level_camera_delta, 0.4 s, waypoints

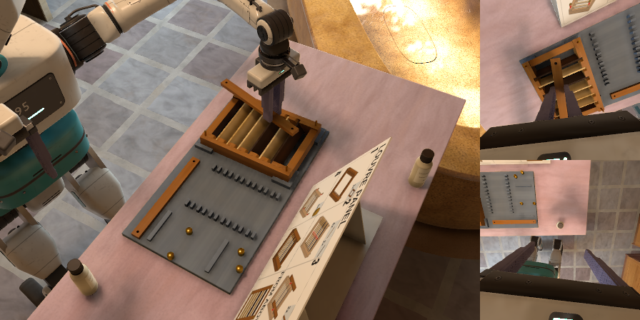R -406 690 463, 0 100 0, -64 0 -77, 128. L 51 905 844, 0 100 -1, -71 -1 -70, 22. Base. Camera 1023, -3 79 61, 100 3 0

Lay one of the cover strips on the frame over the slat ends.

R500500500 L552509547501471500478 B500500500
